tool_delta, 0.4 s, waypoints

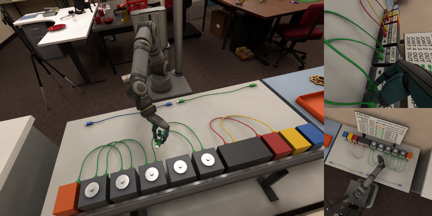R -56 525 319, -18 86 -47, 94 1 -34, 6, tips 13 26 104, 13 51 106, 6 37 55. Base. Camera 611, -7 72 69, 100 9 0

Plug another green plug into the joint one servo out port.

R498541531470499450494t501512497i502488496m500501498 B500500500
